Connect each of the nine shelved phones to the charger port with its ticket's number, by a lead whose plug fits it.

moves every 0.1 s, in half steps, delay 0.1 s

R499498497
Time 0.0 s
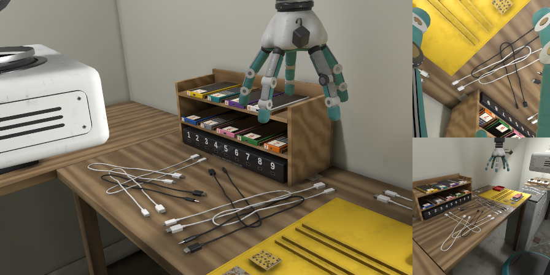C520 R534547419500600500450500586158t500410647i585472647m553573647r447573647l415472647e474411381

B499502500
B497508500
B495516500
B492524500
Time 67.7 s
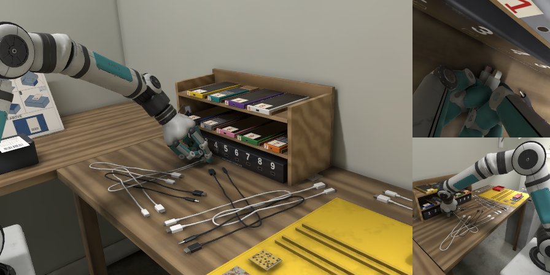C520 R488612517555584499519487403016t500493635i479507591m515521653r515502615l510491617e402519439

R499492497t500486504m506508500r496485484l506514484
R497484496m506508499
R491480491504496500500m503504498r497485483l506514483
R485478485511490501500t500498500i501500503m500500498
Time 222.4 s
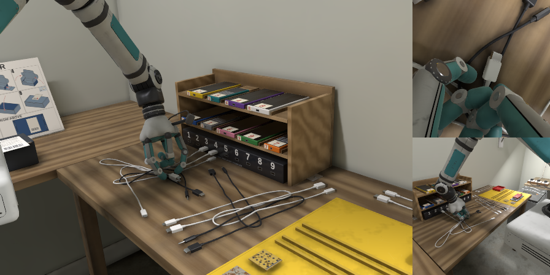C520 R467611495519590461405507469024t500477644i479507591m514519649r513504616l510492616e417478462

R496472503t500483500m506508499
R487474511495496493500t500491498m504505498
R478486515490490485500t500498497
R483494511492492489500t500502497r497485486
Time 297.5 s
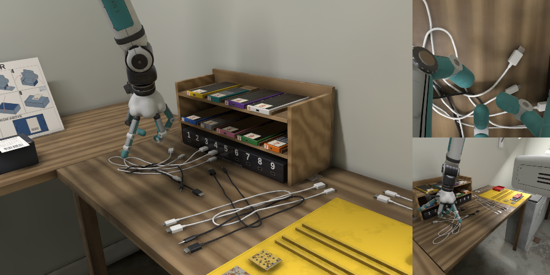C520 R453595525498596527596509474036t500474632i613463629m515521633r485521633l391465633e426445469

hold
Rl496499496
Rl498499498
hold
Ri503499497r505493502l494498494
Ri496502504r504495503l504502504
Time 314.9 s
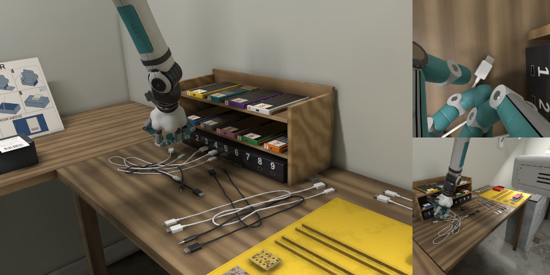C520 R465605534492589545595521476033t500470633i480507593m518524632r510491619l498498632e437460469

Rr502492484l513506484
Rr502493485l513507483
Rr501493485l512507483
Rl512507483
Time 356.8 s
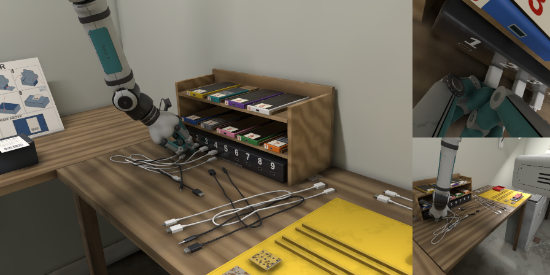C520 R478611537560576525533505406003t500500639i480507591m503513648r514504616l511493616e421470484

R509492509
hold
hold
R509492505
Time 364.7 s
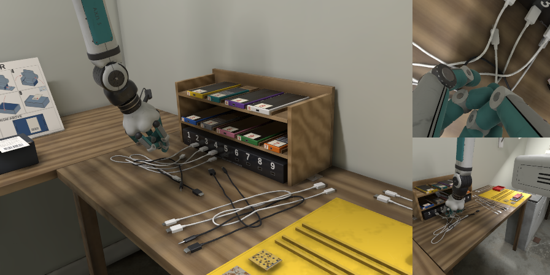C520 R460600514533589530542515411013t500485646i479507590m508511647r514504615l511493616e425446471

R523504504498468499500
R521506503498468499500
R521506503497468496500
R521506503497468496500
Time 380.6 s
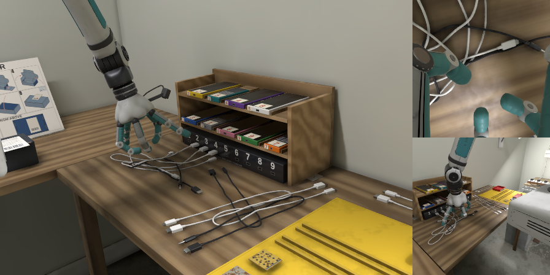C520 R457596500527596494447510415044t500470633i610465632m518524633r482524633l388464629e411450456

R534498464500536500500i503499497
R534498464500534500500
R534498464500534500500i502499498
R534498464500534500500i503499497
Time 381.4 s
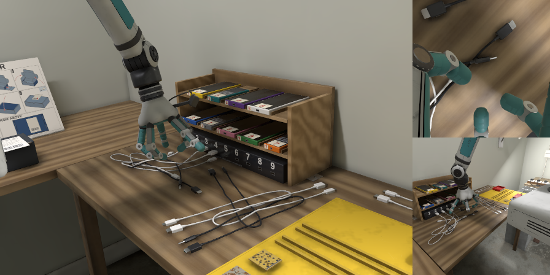C520 R472596485520596481412509454044t500470633i613464629m518524633r482524633l388464629e421452451

R533498466500534500500
R527498472500528500500
R519498478500518500500
R510498487500510500500
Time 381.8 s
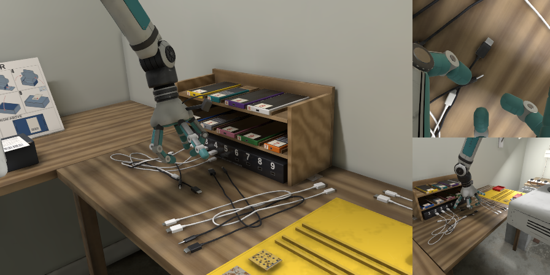C520 R478596479516596478404510474044t500470633i613463629m518524633r482524633l388464629e425454450

hold
hold
hold
Rr504495503l505501504
Ri488504510l520506514
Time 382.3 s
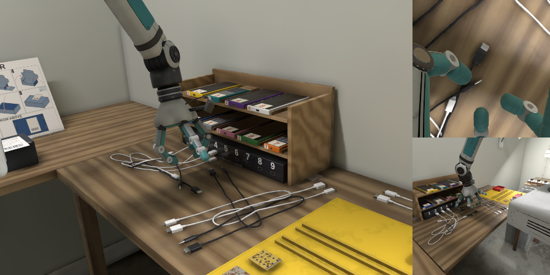C520 R480596477514596477403509479044t500470633i613463629m518524633r482524633l388464629e426454449

Ri486504511r503496504l521507514
Ri479507515r500500505l521507513
Ri478507513r498502505l523508510
Ri477507511r497504505l523508508
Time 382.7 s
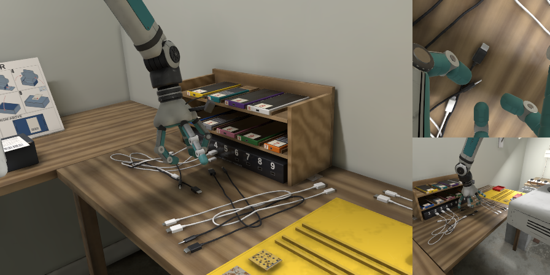C520 R480596477514596477403509479041t500470633i600468640m518524633r485520638l407470643e426454449

Ri477508509r497505505l524508506
Ri476508507r497505505l524508504
Ri476508505r497504504l524508502
Ri476508503l523507500
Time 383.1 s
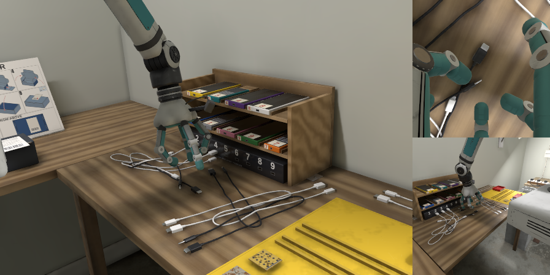C520 R480596477515596477403509479045t500470633i572477652m518524633r482526644l435479651e426454449

Ri476508501l518506498
Ri476508499l513504497
Ri476508497l509503497
Ri476507495l508502496
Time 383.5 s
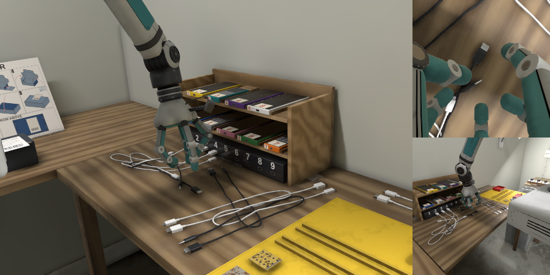C520 R480596477515596477403509479047t500470633i543486655m518524633r480528647l459487651e426454449

Ri477507493
Ri478507491l503501498
Ri479507489
Ri480507487
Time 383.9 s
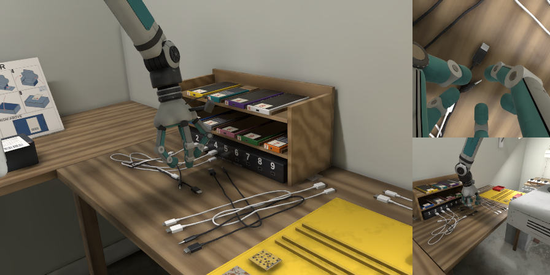C520 R480596477515596477403509479047t500470633i515495648m518524633r480528647l467489647e426454449

Ri481506486
Ri483506484
Ri484505483
Ri488504485
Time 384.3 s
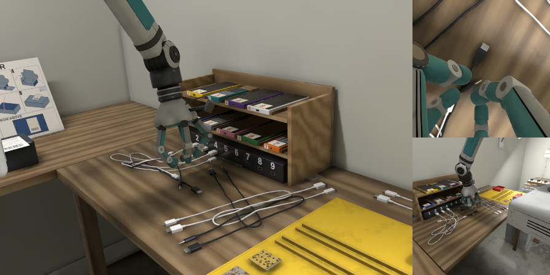C520 R480596477515596477403509479047t500470633i492503632m518524633r480528647l467489647e426454449

Ri492502488
Ri496501490
Ri498501492
Ri499501492
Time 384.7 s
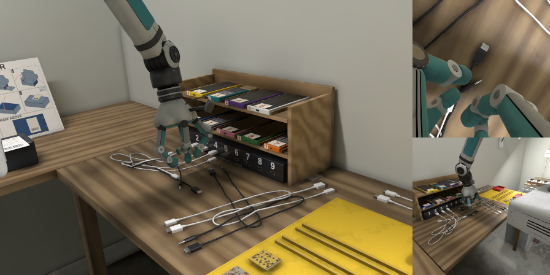C520 R480596477515596477403509479047t500470633i480506614m518524633r480528647l467489647e426454449

Ri499500492
Ri499500492
Ri500500492
Ri500500493
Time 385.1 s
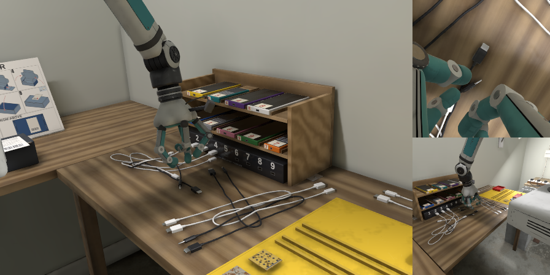C520 R480596477515596477403509479047t500470633i479507606m518524633r480528647l467489647e426454449

Ri501500493
Ri501500493
Ri501500494r506492500l510503500
Rr506492502l510503502
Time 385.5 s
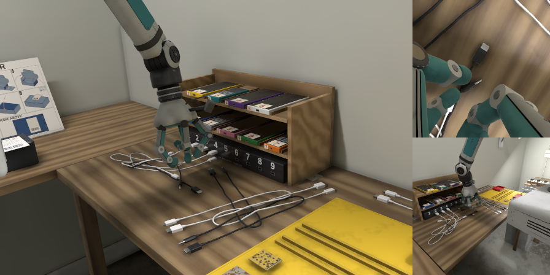C520 R480596477515596477403509479047t500470633i480507595m518524633r480528647l467489647e426454449

Rr512483491l520507491
Rr512483490l520507490
Rr512483489l520506489
Rr511485487l518506487
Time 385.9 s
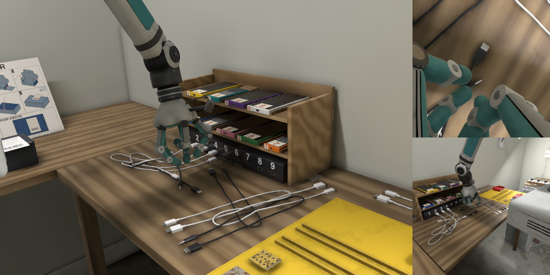C520 R480596477515596477403509479034t500470633i480507593m518524633r491513641l485495641e426454449

Rr510485486l517506486
Rr508485485l515508485
Rr506484484l514509484
Rr504484484l512510484
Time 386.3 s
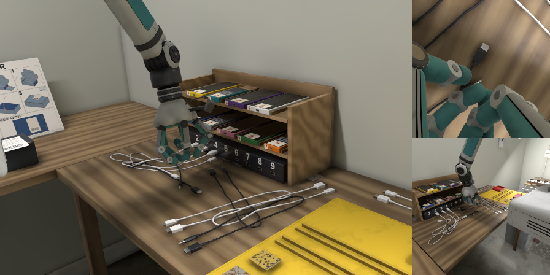C520 R480596477515596477403509479028t500470633i480507593m518524633r504504632l502494631e426454449

Rr503484484l511511483
Rr501484484l510512483
Rr500484483l510513483
R499500497498500499500r500484483l509514483
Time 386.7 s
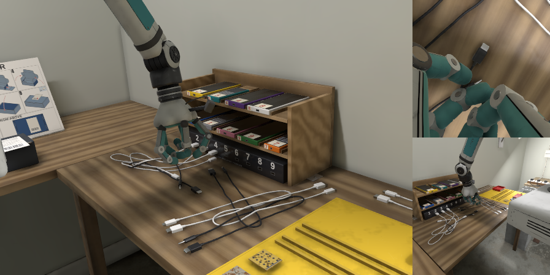C520 R480596477515596477403509479031t500470633i480507593m518524633r511502624l509492624e426454449

R498516499493500492500r499484483l508514483
R497534501485500485500r499484483l508514483
R497540501481500480500r498484483l508514483
R497538501483500481500r498484483l507514483
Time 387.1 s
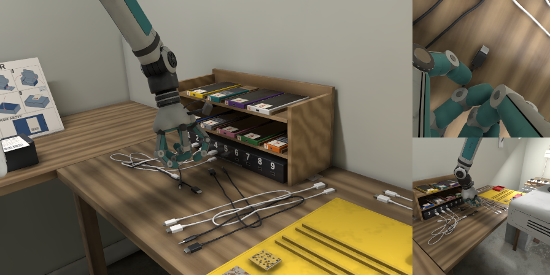C520 R480601477522593469404515478033t500470633i480507593m518524633r513501620l511492619e426459456

R498522499491500488500l507514483
Rr497484483
Rl507514483
Rr497484483
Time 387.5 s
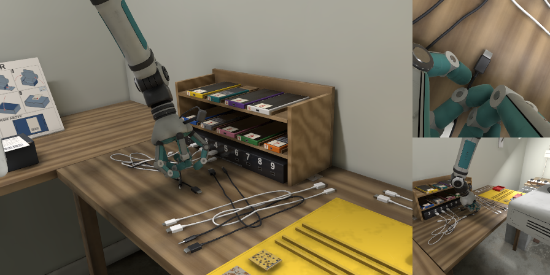C520 R480605478528589464405521477033t500470633i480507593m518524633r514501618l511491617e426462459

Rr498487488l505512487
Rr498487488
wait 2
Rm496494502
hold
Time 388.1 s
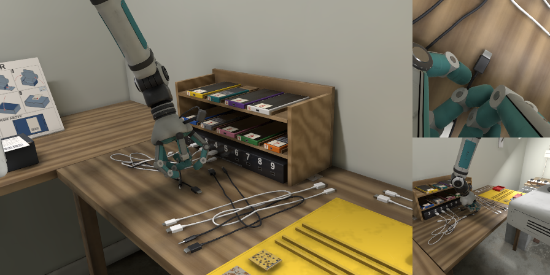C520 R480605478528589464405521477033t500470633i480507592m518524633r514501617l512491617e426462459

Rm492490493
Rm492489492
Rm492490491
Rm493490491r498487488l505512488
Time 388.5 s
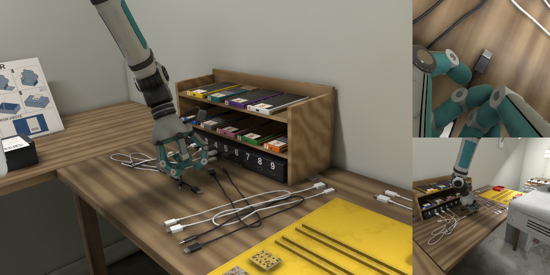C520 R480605478528589464405521477026t500470633i480507592m511515630r514501617l511491616e426462459

Rm493490491r498488488l505512488
Rm492491490l505512488
Rm492491490r497488488l505512488
Rm492491490r497488488l505512488
Rr497488488
Rm492491490r497488488l505512488
R499500497m496496496r499494495l502505495
R504510493500498500500
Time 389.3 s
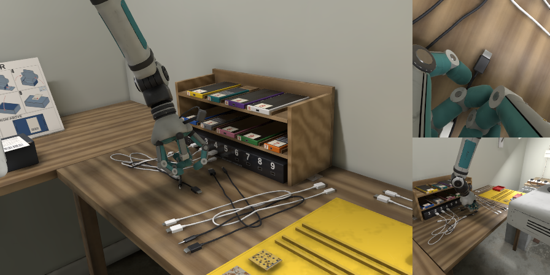C520 R480605477528589464405521477023t500470633i479507591m510512630r514500616l511490615e426462459

R509522489
R511532484500496500500m496496496
R513534484
R510530487
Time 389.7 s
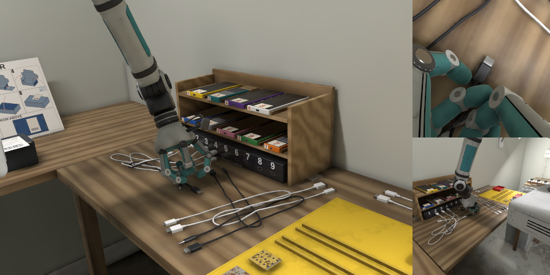C520 R482611475529589464406520474023t500470633i479507591m510512630r513500616l511489615e430467460

R505522491
R501512494
R499504497
hold
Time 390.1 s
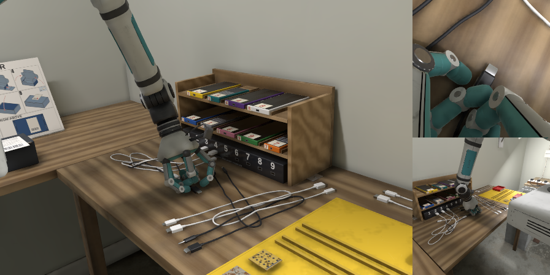C520 R483615474529589464406521474023t500470633i479507591m510512630r513500616l511489615e432469461

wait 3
Rt500503504
R499500497
Rt500503504
Rt500507499
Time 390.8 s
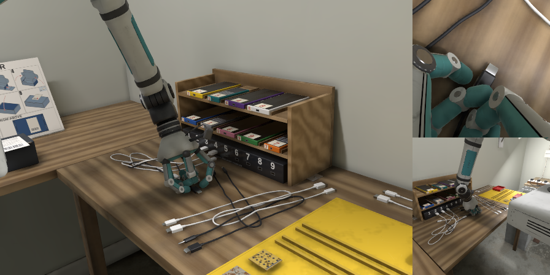C520 R483615474529589464406521474022t500472635i479507591m510512630r513500616l511489615e432469461

Rt500508498
Rt500510496
Rt500507497
Rt500505498
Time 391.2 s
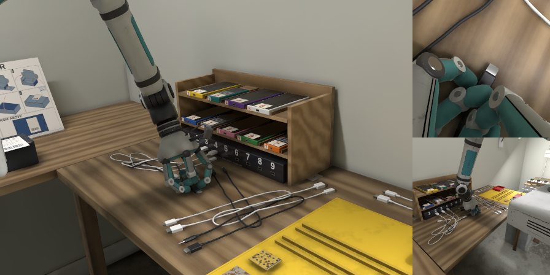C520 R483615474529589464406521474017t500480634i479507591m510512630r513500616l511489615e432469461

Rt500504498
R499498497t500505497
Rt500506497
Rt500506496m496496496
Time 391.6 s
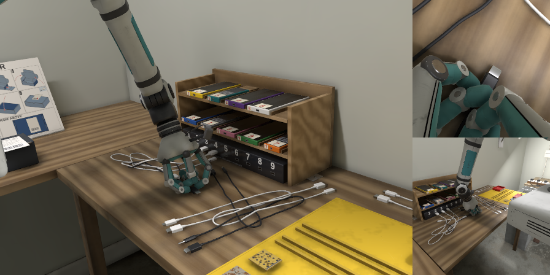C520 R483615474529589464406521474014t500484632i479507591m510512631r513500616l511490615e432469461

Rt500506496m496496496
hold
R499500497m496496496
hold
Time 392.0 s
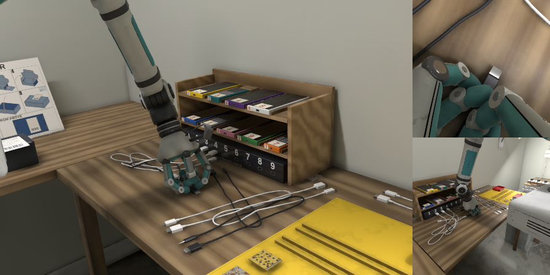C520 R483615474529589464406521474014t500485632i479507591m510513631r513500616l511490615e432469461

R499502497
hold
Rt500505497
R499500497
R499492497
